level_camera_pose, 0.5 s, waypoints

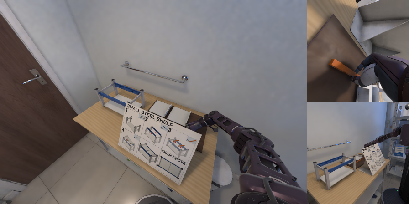R 249 641 408, -26 87 42, -85 0 -53, 2, tips 12 29 104, 14 49 105, 6 37 62, -8 34 55, -18 33 49. Base. Camera 663, 0 67 74, 100 0 0
R562660352474587542415500447002t500500500i500500500m500500500r500500500l500500500 B500500500

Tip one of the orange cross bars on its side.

R562660352474587542415500447000t502517495i502484494m500500494r500500497l501500496
